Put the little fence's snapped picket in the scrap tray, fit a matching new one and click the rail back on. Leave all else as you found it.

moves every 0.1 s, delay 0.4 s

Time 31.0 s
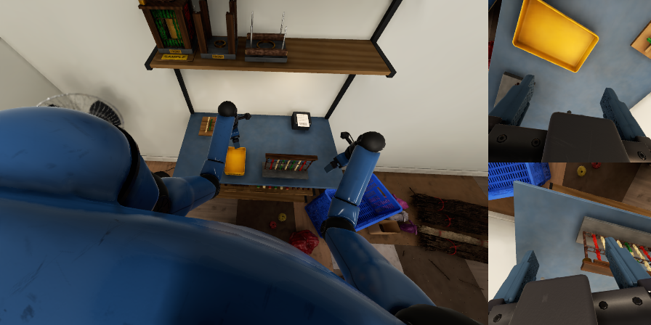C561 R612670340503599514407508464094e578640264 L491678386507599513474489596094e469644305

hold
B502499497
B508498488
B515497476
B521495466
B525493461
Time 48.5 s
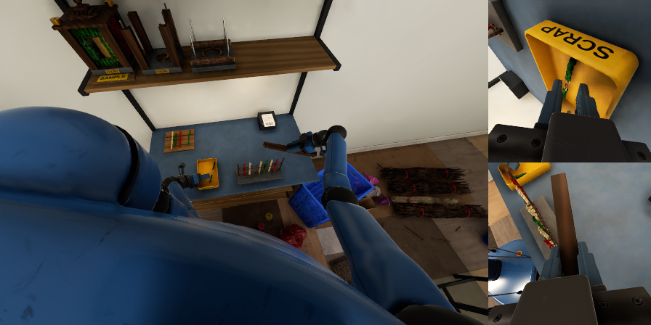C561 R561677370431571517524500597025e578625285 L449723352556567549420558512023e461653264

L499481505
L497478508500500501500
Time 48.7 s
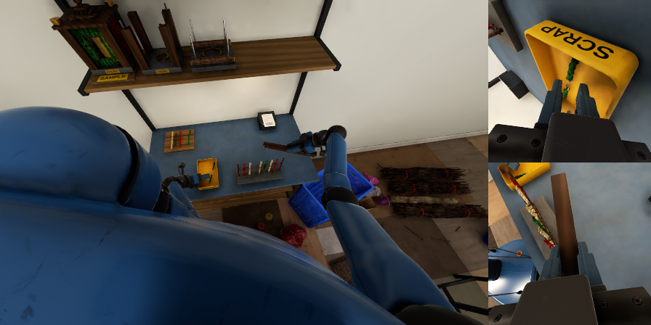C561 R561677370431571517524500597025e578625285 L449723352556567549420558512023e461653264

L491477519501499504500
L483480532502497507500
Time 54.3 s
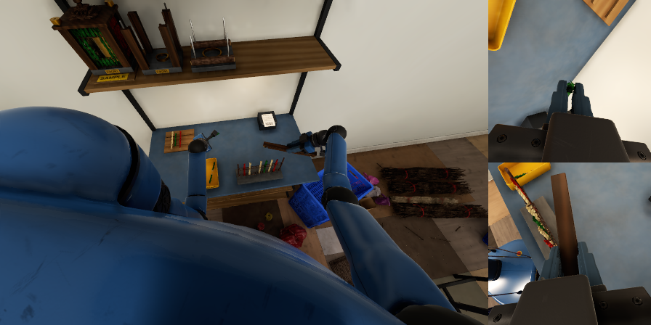C560 R561677370431571517524500597025e578625285 L451689392494571570458434563011e459653273

L544477479497525525500
L544477479497525524500
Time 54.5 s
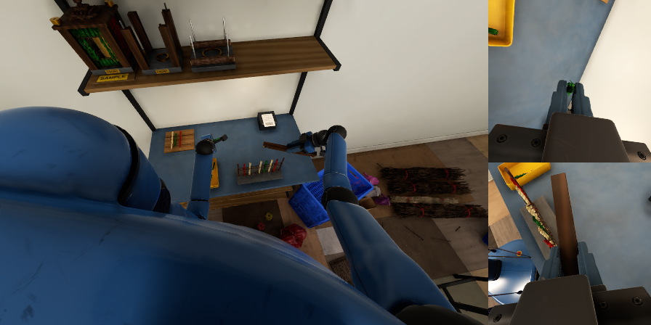C561 R561677370431571517524500597025e577625285 L461684388493571570483430569011e460653268

L544477479497524524500
L544477478497524525500
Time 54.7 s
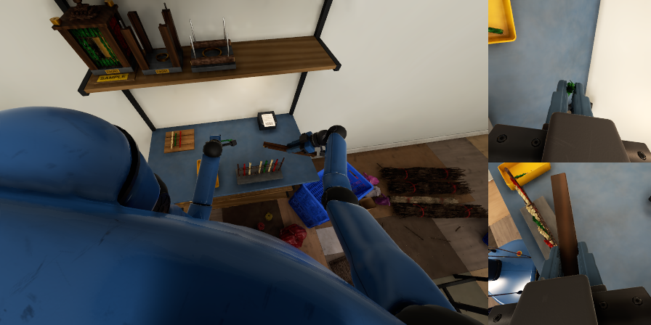C560 R561677370431571517524500597025e578625285 L470679383492570571509430571011e459653265

L544477478496524525500
L545477478496525524500
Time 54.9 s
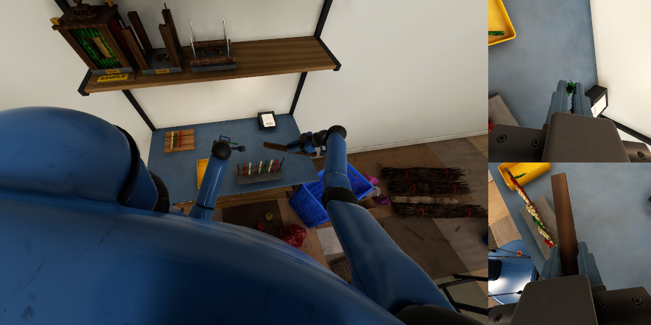C560 R561677370431571517524500597025e578625285 L479673378492570571535436568011e459653264

L545477479496525524500
L544478479496524524500
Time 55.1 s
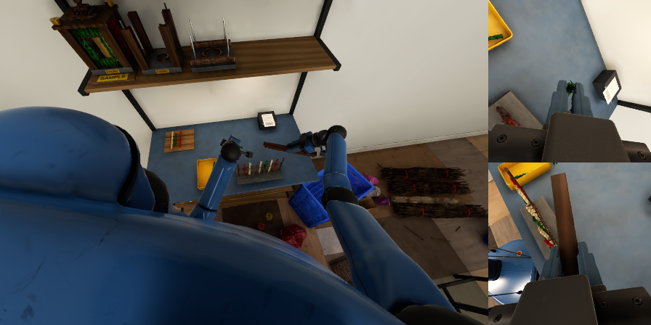C561 R561677370431571517524500597025e578625285 L489668373491570571557446561011e458653264

L542479480496523523500
L532488484497518518500
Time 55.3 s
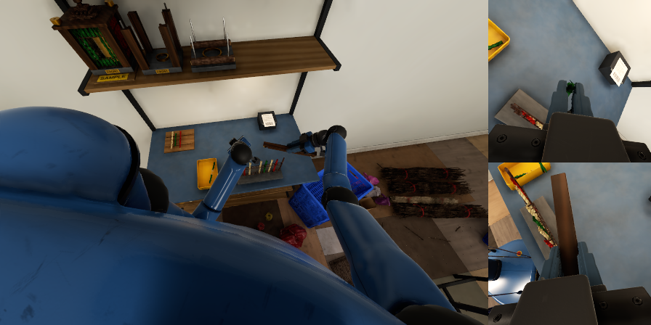C560 R561677370431571517524500597025e578625285 L498663368490570570576460551011e459653267

L520500490498511511500
L510505496499505505500
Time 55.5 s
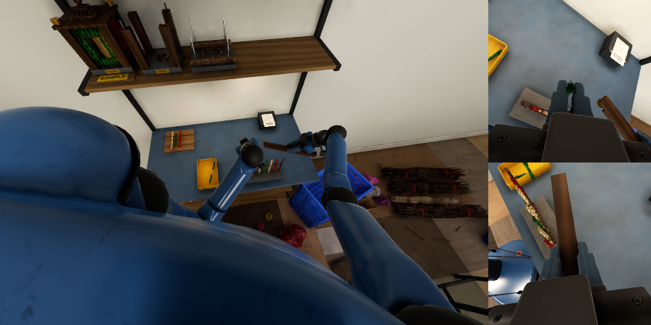C560 R561677370431571517524500597025e578625285 L508658363490570570590476536011e462653270

L503503499
L500501500500501500500
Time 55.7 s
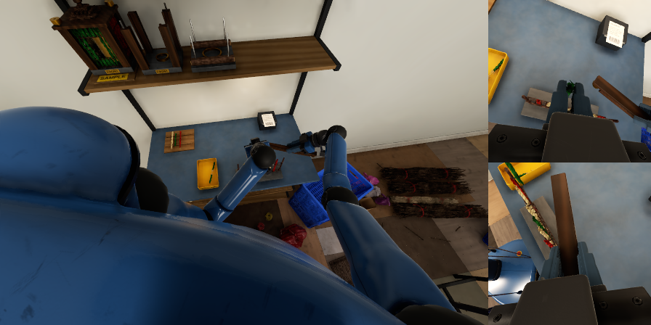C561 R561677370431571517524500597025e577625285 L516653359490571570597493521011e467652273

hold
hold
